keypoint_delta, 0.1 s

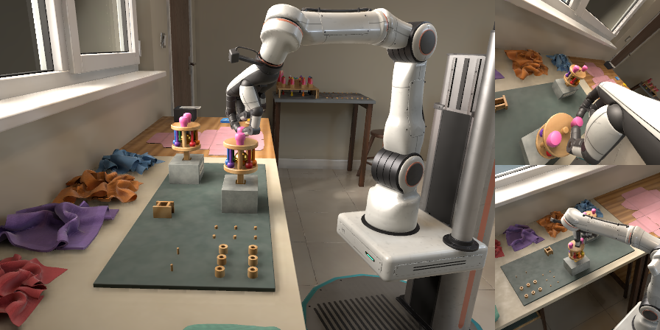R -8 222 967, 0 100 0, -50 0 87, 9, tips 25 45 154, 25 86 157, 9 64 90, -14 61 79, -31 60 72. Base. Camera 410, 0 30 95, 100 -1 0

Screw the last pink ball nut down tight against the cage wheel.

R500500500503499496498499504t500499500i500501500m500500500r500500500l501500500 B500500500
